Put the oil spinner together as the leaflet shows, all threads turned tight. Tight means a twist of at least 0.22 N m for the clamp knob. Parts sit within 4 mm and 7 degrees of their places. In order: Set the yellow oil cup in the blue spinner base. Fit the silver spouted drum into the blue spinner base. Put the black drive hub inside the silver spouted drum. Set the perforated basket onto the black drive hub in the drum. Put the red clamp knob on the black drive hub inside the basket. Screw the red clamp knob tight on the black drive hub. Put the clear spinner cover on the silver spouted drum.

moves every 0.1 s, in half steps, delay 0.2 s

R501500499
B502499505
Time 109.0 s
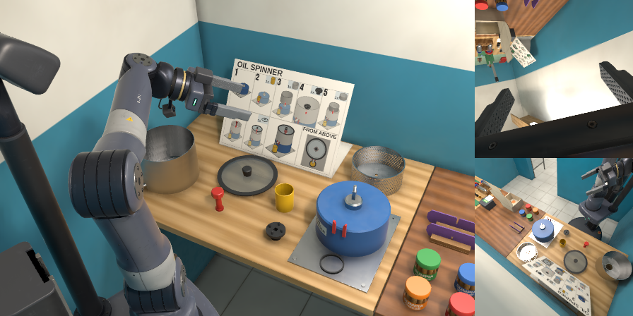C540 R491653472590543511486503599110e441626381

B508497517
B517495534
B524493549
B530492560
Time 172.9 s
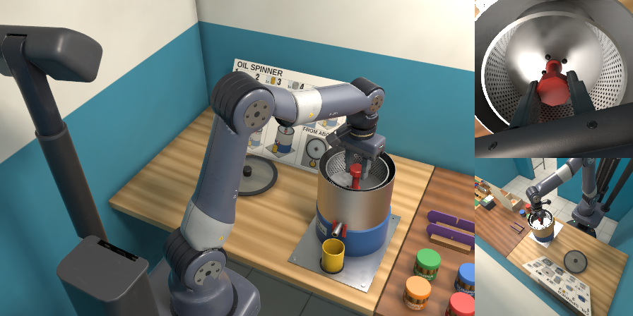C540 R558718482500600501429499570034e491631439

hold
hold
R499500499
R499500499500492500500
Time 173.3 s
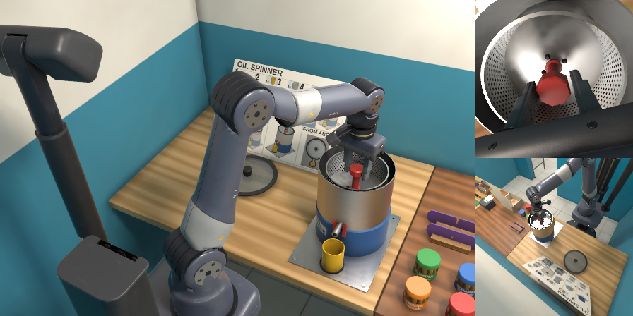C540 R558719483500600501429499570045e491631439

R499500499500456500500
R499498499500418500500
R499498499500398500500
R500498497500396500500
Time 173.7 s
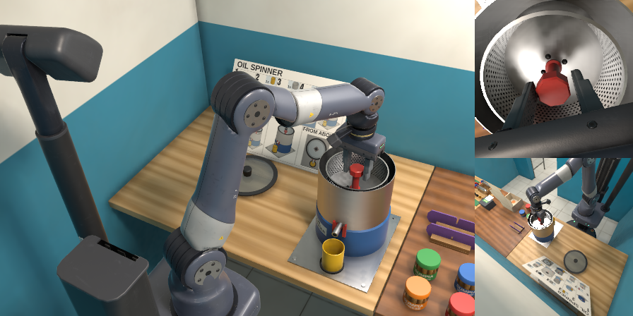C540 R558719483500600501420499560045e491631439

R501500499500394500500
R500500500500396500500
R499500499500394500500
R499498499500394500500
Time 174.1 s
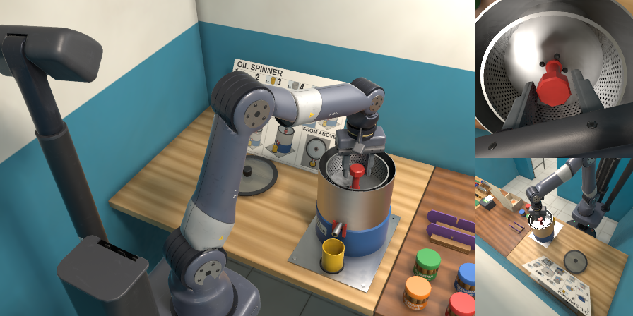C540 R558719482500600501401500488045e491631439

R499498499500394500500
R500500500500396500500
R500500500500394500500
R499500499500394500500
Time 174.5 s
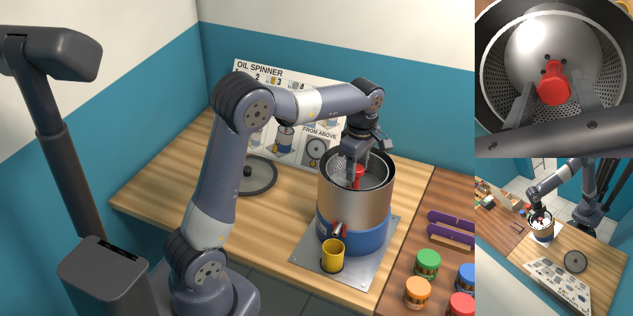C540 R558719482500600501439500421045e491631439

R499498499500394500500
R499498499500396500500
R500498500500394500500
R499500499500394500500
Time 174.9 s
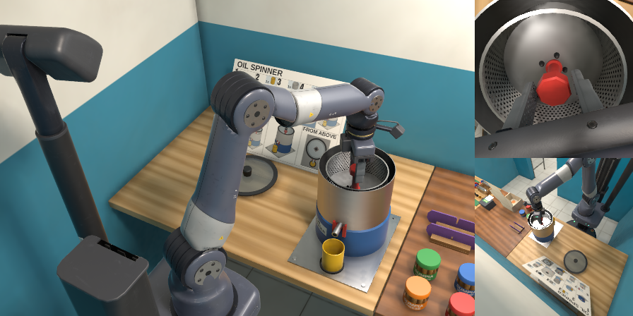C540 R558719482500600501512501401045e491631439

R499500499500396500500
R500500497500394500500
R501498499500394500500
R500498500500396500500
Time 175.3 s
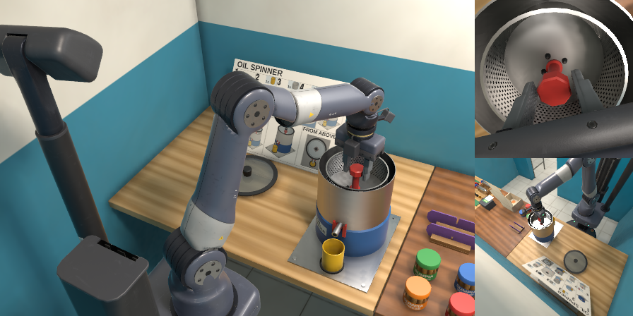C540 R558719482500600501579501439045e491631439

R499500499499396499500
R499500499499396499500
R499498499500394500500
R500498500500394500500
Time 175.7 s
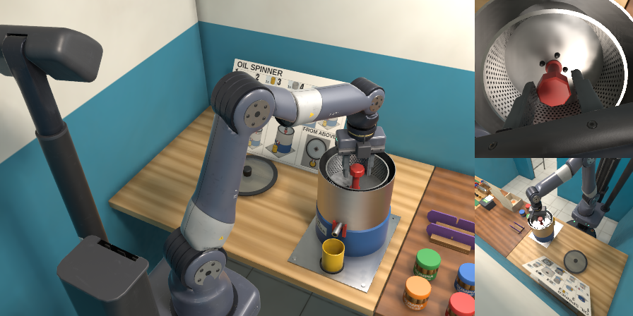C540 R558719482500600501599500512045e491631439

R500500500500396500500
R499500499500396500500
R499500499500394500500
R499498499500402500500
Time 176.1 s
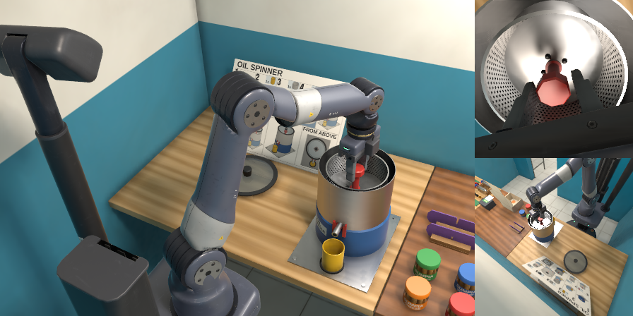C540 R558719483500600501569499573045e491631439

R500498500500438500500
hold
R499500499500496500500
hold
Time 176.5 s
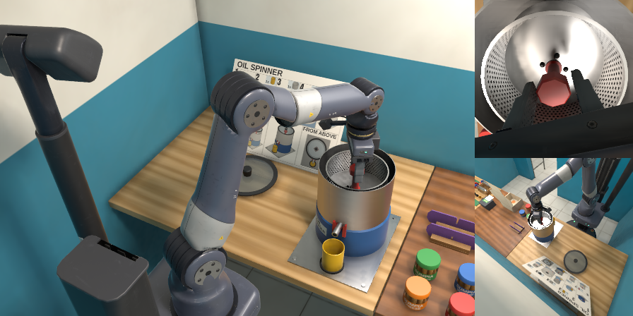C540 R558719483500600501501499600045e491631439

hold
R501498499500502500460
R501498499500502500460
R499500499500500500460
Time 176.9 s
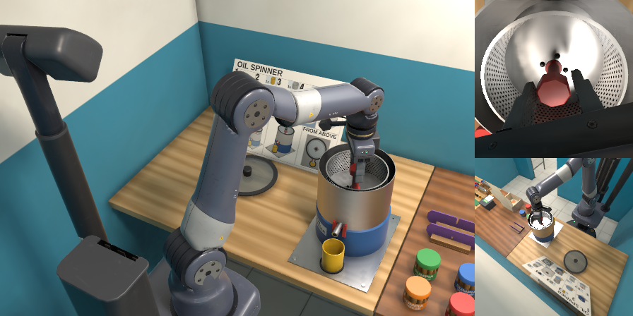C540 R558719483500600501499499600045e491631439

hold
R499500499500506500500
R499500499500544500500
R499500499500584500500
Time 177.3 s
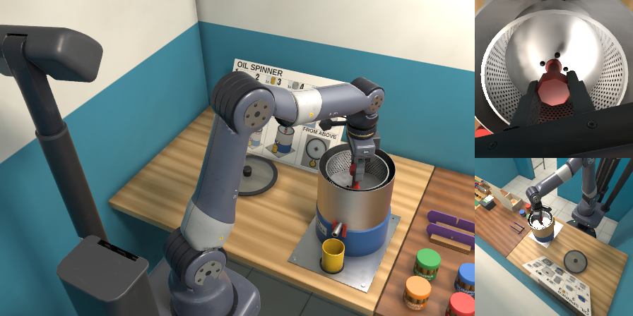C540 R558719482500600501499499600034e491631439

R499500499500602500500
R499500499500604500500
R499500499500606500500
R500500500500606500500
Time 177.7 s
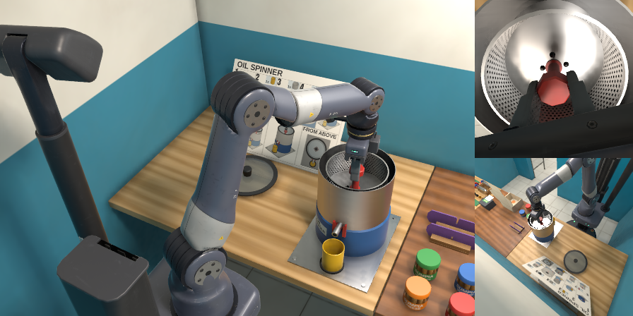C540 R558719482500600501548500588034e491631439

R500500500501604499500
R500500500501604499500
R500500500500606500500
R500500500501608499500
